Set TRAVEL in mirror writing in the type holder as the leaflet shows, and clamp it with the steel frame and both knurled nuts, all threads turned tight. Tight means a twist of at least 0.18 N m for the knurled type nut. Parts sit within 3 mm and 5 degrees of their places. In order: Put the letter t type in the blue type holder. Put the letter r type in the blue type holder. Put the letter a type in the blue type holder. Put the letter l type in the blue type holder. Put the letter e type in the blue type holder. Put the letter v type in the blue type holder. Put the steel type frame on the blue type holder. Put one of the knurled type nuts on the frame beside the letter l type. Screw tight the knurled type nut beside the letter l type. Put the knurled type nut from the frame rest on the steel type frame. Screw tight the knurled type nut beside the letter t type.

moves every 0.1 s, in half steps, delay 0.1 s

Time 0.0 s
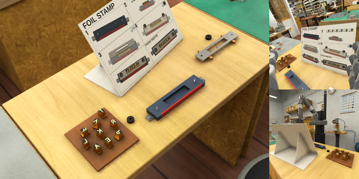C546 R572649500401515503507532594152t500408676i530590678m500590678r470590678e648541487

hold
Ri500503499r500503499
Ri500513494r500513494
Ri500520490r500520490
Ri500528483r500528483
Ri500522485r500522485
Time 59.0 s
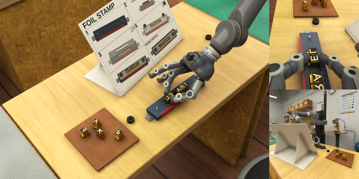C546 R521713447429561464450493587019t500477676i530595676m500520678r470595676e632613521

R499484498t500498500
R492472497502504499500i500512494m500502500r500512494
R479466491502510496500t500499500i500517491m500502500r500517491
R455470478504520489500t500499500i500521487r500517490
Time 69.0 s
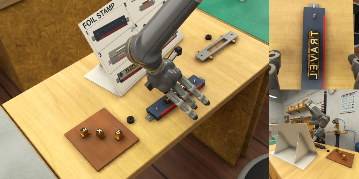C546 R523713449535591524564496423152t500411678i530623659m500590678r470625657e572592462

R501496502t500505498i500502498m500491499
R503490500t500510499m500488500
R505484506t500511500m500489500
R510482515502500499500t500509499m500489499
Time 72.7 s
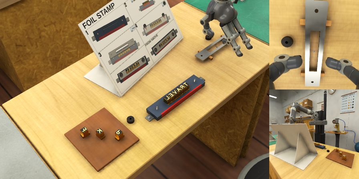C546 R572715519502600497566497425045t500465658i530625657m500533660r470625657e643579515

R499526498e494524508
R499522498
R500516500
R500508500
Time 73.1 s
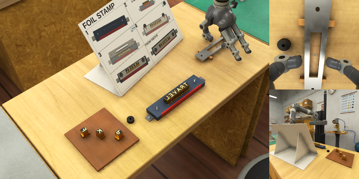C546 R572720518502600497566497425045t500465658i530625657m500533660r470625657e642583517

hold
hold
Rt500502500m500496500
Rt500510500m500489500
Rm500489500
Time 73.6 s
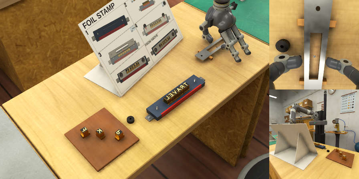C546 R572721518502600497566497425043t500465658i530625657m500531660r470625657e641583517

Rt500506500m500499500
Rt500500498m500497498
Rt500502497i500497503m500494496r500496503
Ri500495504m500493497r500494505
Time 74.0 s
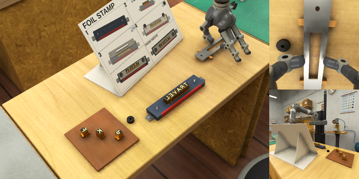C546 R571721519502600497566497425036t500469659i530625657m500528660r470625657e641583517

Ri500494505r500493506
R500496500t500504499i500494505m500493498r500492506
R500490500i500492506m500492497r500492506
R499482498t500505498i500492506m500491497r500492506
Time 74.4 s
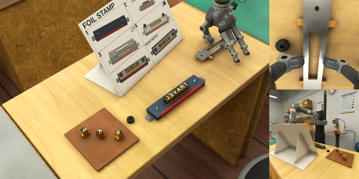C546 R572720518502600497566497425036t500469658i530618663m500527660r470616664e642583517

R492476488t500506497i500493505m500490496r500492505
R484472475t500507497i500493505r500492505
R469474455t500508497i500493504m500489496r500494504
R458478441i500494504m500488495r500492504e462486483
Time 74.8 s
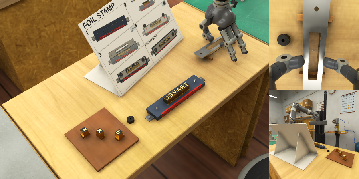C546 R569715515502600498566497425035t500469658i530609669m500527660r470606671e639578514

R452486428i500495503e450492482
R449490425i500495503e442494478
R448492424i500497501r500495502e441496477
R448492424
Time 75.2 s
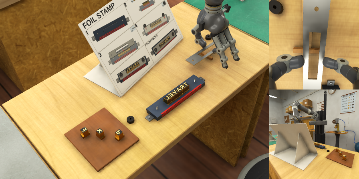C546 R558713499502600498566497425035t500469659i530602673m500527661r470599674e627576509

R446492422i500498501
R446492422i500495502r500498501
R446492422
R448492424e446510470
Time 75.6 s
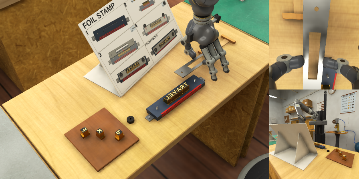C546 R546711482502600498566497425035t500469659i530598675m500527661r470595676e613576502

R449494422i500498501
R448494424
R448492424
R450496427
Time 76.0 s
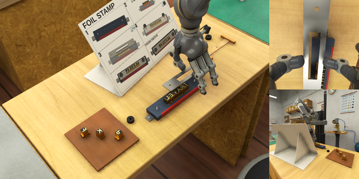C546 R534710465502600498566497425035t500469659i530595676m500527661r470595676e601578494

R459502437
R467506452
R480508470e478518487
R491506487
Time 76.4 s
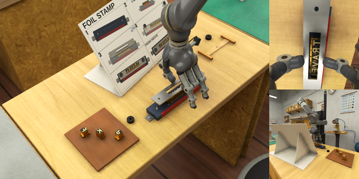C546 R525711452502600498566497425035t500469659i530595676m500527661r470595676e593581488

R496502495
R499500498
hold
hold
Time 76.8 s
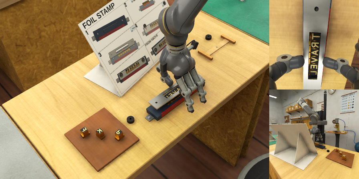C546 R524712451502600497566497425035t500469659i530595676m500527661r470595676e592582488

R504498502502500499500
R507498502502500496500
R508498503503500495500
R507500505503500495500
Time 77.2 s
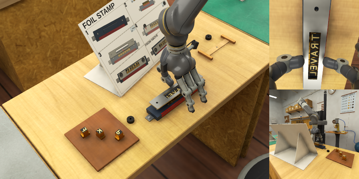C546 R525712451504600498566496425035t500469659i530595676m500527661r470595676e592581487

R504504502
R502508499502500499500
R500512500
R500514500
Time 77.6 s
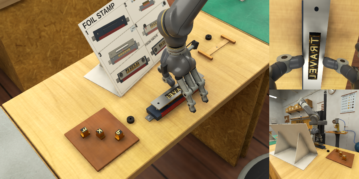C546 R526714451506600500566496425035t500469659i530595676m500527661r470595676e590583486

R500518500
R501524502
R501524502
R503526500
